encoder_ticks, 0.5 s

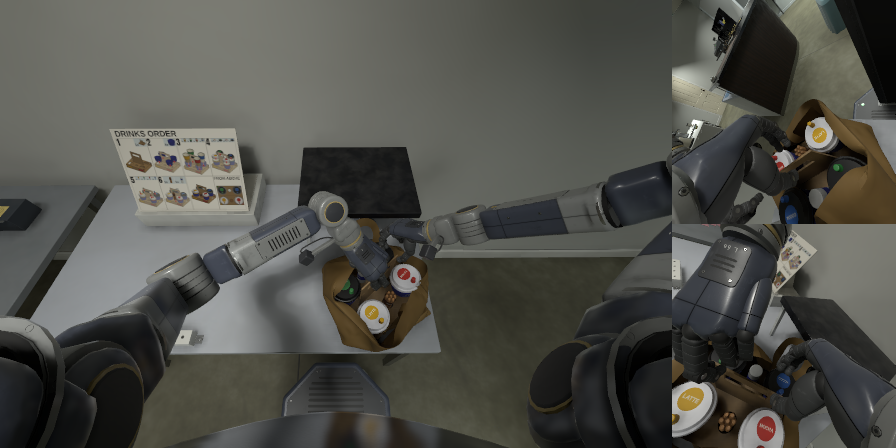R joints 43 94 -144 95 19 7 83, 435 -156 250, -14 15 -98, 72 70 0, 36, tips 15 21 124, 24 72 126, 6 73 125, -10 41 66, -21 39 60. L joints 13 43 -74 78 76 -75 -87, 367 -83 252, 15 -15 -98, 71 70 0, 36, tips 15 -21 125, 23 -72 125, 6 -72 126, -10 -40 66, -21 -39 59. Torso joints 833. Base. Head 0 56. Camera 105 -1 882, 56 0 -83, 0 -100 0
2538,3121,413,3125,2263,2128,2992,36,15,21,124,24,72,126,6,73,125,-10,41,66,-21,39,60,2197,2543,1209,2936,2917,1189,1062,36,15,-21,125,23,-72,125,6,-72,126,-10,-40,66,-21,-39,59,833,0,0,2048,2048,2685

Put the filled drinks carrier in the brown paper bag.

2556,3050,408,3079,2244,2125,2959,36,15,22,124,24,71,125,6,73,125,-10,41,65,-21,39,60,2170,2519,1208,2874,2910,1222,1011,36,15,-21,124,23,-73,125,6,-72,126,-10,-40,66,-21,-39,59,833,0,0,2048,2048,2685
